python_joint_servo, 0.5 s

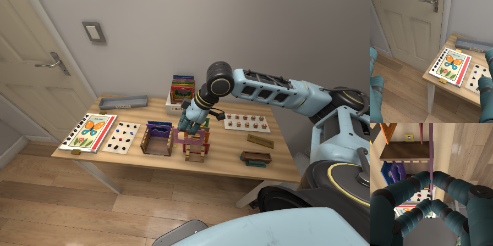R joints 72 68 -66 129 89 -76 -91, 414 -160 1028, 20 34 -92, -87 50 0, 0, tips 19 -6 131, 19 7 131, -19 6 130, -19 -5 130. L joints 4 46 54 141 -112 92 -78, 412 403 1244, 93 -4 -36, -4 -100 1, 112, tips 19 66 131, 19 -66 131, -19 -66 131, -19 66 131. Torso joints 722. Base. Head -24 49. Camera 122 -32 1419, 60 -27 -75, -41 -91 0
right.servo_j([1.248, 1.191, -1.154, 2.259, 1.555, -1.326, -1.581])
right.gripper.move(0.000)
right.move_thumb(0.019, -0.006, 0.131)
right.move_index(0.019, 0.007, 0.131)
right.move_middle(-0.019, 0.006, 0.130)
right.move_ring(-0.019, -0.005, 0.130)
left.servo_j([0.077, 0.808, 0.936, 2.457, -1.952, 1.612, -1.365])
left.gripper.move(0.112)
left.move_thumb(0.019, 0.066, 0.131)
left.move_index(0.019, -0.066, 0.131)
left.move_middle(-0.019, -0.066, 0.131)
left.move_ring(-0.019, 0.066, 0.131)
torso.move(0.722)
base.move(0.000, 0.000, 0.000)
head.move(-0.418, 0.854)

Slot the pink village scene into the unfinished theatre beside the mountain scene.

right.servo_j([1.329, 0.733, -1.219, 1.729, 1.463, -1.343, -1.675])
right.move_thumb(0.019, 0.004, 0.126)
right.move_index(0.019, -0.010, 0.123)
right.move_middle(-0.019, -0.008, 0.123)
right.move_ring(-0.019, 0.009, 0.123)
left.servo_j([0.078, 0.806, 0.941, 2.458, -1.949, 1.615, -1.366])
head.move(-0.416, 0.854)
